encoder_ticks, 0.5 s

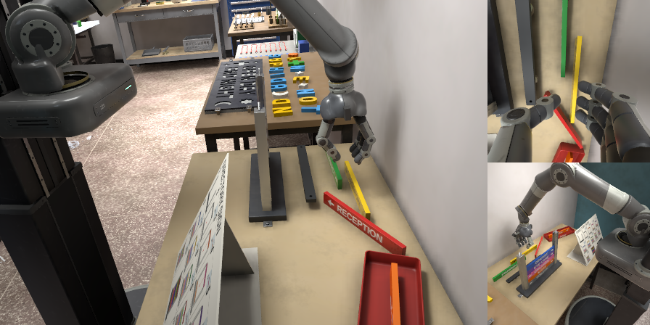R joints -33 60 -20 82 16 43 -17, 683 211 134, 10 1 -100, 99 13 10, 28, tips 0 -27 176, 30 25 178, 0 24 178, -30 25 178. Torso joints 892. Base. Camera 607 -716 623, -19 86 -48, 98 17 -9
1678,2736,1820,2981,2229,2534,1855,28,0,-27,176,30,25,178,0,24,178,-30,25,178,892,0,0,2048

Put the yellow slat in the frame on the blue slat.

1711,2835,1836,2875,2236,2524,1860,28,0,-27,176,30,25,178,0,24,178,-30,25,178,892,0,0,2048
